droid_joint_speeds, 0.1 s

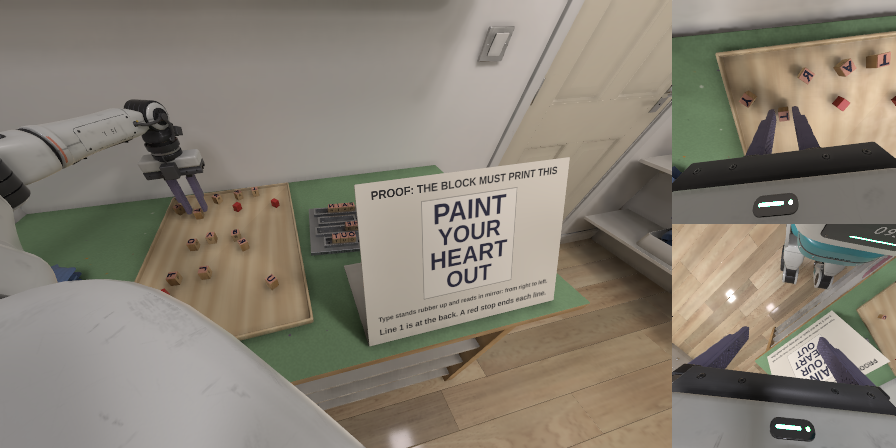R joints 155 31 -114 94 -36 101 -123, 343 -146 377, 0 0 -100, 0 100 0, 128. L joints 110 87 -114 65 -87 86 27, 352 686 40, 1 0 -100, 77 -64 0, 31. Torso joints 289. Base. Head 34 43. Camera 139 46 464, 61 41 -68, 56 -83 0

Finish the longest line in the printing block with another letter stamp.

[0.00, 0.00, 0.00, 0.00, 0.00, 0.00, 0.00, 0.00, -0.06, -0.01, -0.03, -0.01, 0.04, -0.07, 0.00, 0.76, 0.000, 0.000, 0.000, 0.00, 0.00, 0.00]
